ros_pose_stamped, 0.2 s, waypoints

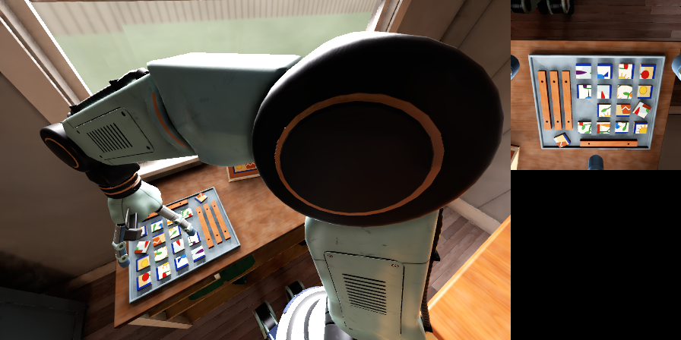R 318 295 311, -15 1 -99, 49 87 -7, 142, tips 0 -82 147, 71 41 147, -71 41 147. Base. Camera 45 172 717, 61 -33 -72, -48 -88 0
pose: {position: {x: 0.3183, y: 0.2953, z: 0.3110}, orientation: {x: -0.258, y: -0.963, z: 0.017, w: 0.073}}
gripper: {position: 0.1421}
thumb: {thumb_x: 0.0000, thumb_y: -0.0819, thumb_z: 0.1467}
index: {index_x: 0.0708, index_y: 0.0408, index_z: 0.1467}
middle: {middle_x: -0.0708, middle_y: 0.0408, middle_z: 0.1467}
base: {forward: 0.0000, left: 0.0000, turn_left: 0.000}

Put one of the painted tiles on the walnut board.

pose: {position: {x: 0.3194, y: 0.3016, z: 0.3120}, orientation: {x: -0.257, y: -0.963, z: 0.013, w: 0.074}}
index: {index_x: 0.0707, index_y: 0.0407, index_z: 0.1468}
middle: {middle_x: -0.0707, middle_y: 0.0407, middle_z: 0.1468}
base: {forward: 0.0001, left: 0.0000, turn_left: 0.000}
